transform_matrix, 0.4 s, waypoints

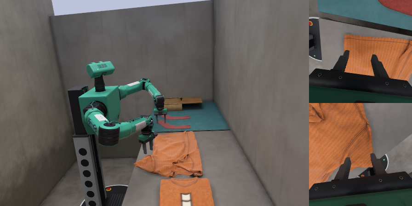R 420 -248 131, 0 0 -100, -57 -82 0, 50. L 470 260 128, 0 1 -100, 100 1 0, 56. Base. Camera 649 -1559 840, -12 95 -28, 99 10 -8
right matrix: 0.820 -0.573 -0.001 0.420 -0.573 -0.820 0.000 -0.248 -0.001 0.001 -1.000 0.131; gripper: 0.050
left matrix: -0.006 1.000 0.000 0.470 1.000 0.006 0.007 0.260 0.007 0.000 -1.000 0.128; gripper: 0.056
base: 0.000 0.000 0.000

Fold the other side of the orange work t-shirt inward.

right matrix: 0.820 -0.573 0.005 0.415 -0.573 -0.820 -0.001 -0.248 0.004 -0.002 -1.000 0.133
left matrix: -0.006 1.000 0.005 0.465 1.000 0.006 0.006 0.260 0.006 0.005 -1.000 0.131
base: -0.072 0.000 0.001
